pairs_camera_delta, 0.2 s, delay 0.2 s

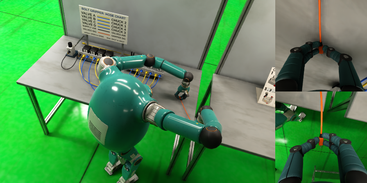R 370 273 1421, -7 68 73, 100 8 2, 6, tips 0 -12 144, 12 10 146, -12 11 146. L 331 49 1734, -9 63 77, -98 8 -18, 6, tips 0 12 145, 12 -11 146, -12 -12 147. Base. Camera 1293, 8 -68 -73

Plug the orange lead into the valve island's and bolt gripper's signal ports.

R: position x=-6 y=-52 z=-2 rotation rx=+4.2 ry=-10.2 rz=-13.6 grip=-6 thumb thumb_x=+0 thumb_y=+20 thumb_z=-10 index index_x=+0 index_y=-13 index_z=-6 middle middle_x=+0 middle_y=-17 middle_z=-8 | L: position x=+1 y=-24 z=-24 rotation rx=-0.7 ry=+5.7 rz=+6.0 grip=-6 thumb thumb_x=+0 thumb_y=-20 thumb_z=-10 index index_x=+0 index_y=+14 index_z=-6 middle middle_x=+0 middle_y=+17 middle_z=-7 | base forward=+0 left=+0 turn_left=+0.0
